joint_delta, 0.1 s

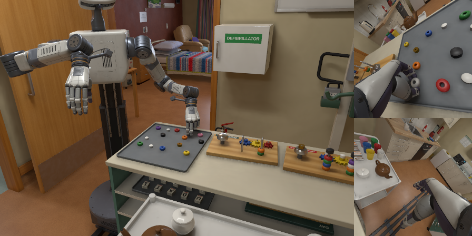R joints 88 13 -76 86 -128 90 -112, 624 20 329, 0 0 -100, 100 0 0, 96, tips 15 -12 123, 21 106 124, 4 106 125, -13 107 122, -28 104 102. L joints -39 18 41 120 55 -63 -32, 271 452 19, 0 0 -100, -100 10 0, 25, tips 15 -27 125, 24 -67 125, 7 -66 125, -10 -40 66, -21 -39 59. Torso joints 796. Base. Camera 1532 250 640, -92 10 -39, 11 99 -2

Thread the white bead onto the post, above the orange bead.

L500501502502502499502482t501489497i499504499m499504498r500500497l501500497 B500500500
